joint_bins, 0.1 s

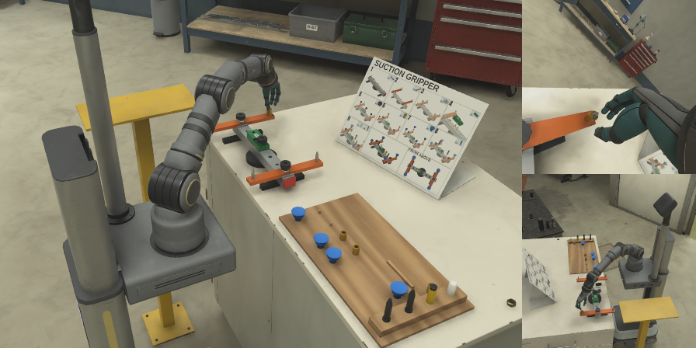R joints -40 49 4 56 -10 39 12, 530 431 1010, -1 2 -100, 81 58 0, 24, tips 12 21 105, 20 58 106, 6 58 105. Torso joints 576. Base. Camera -215 -1050 1885, 35 74 -57, 90 -43 1

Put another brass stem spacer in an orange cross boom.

138 113 131 153 131 118 121 80 128 128 128 128 128 128 128 128 128 128 128 128 128
